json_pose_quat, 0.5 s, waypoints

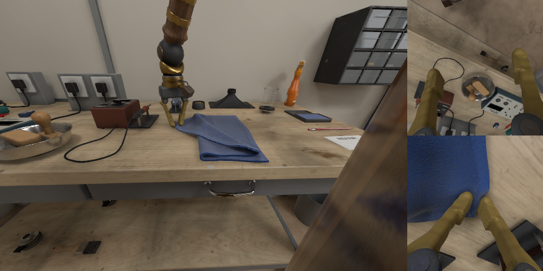R 523 -336 17, 0 0 -100, 38 92 1, 11. L 428 41 238, 0 0 -100, 0 100 0, 100. Camera 150 -68 192, 60 -66 -45, -74 -67 1
{"right": {"position": [0.523, -0.336, 0.017], "rotation": [0.001, 0.194, 0.981, 0.003], "gripper": 0.011}, "left": {"position": [0.428, 0.041, 0.238], "rotation": [0.000, 0.000, -1.000, -0.002], "gripper": 0.100}}

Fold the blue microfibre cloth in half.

{"right": {"position": [0.519, -0.345, 0.014], "rotation": [0.004, 0.195, 0.981, 0.001], "gripper": 0.007}, "left": {"position": [0.429, 0.041, 0.237]}}
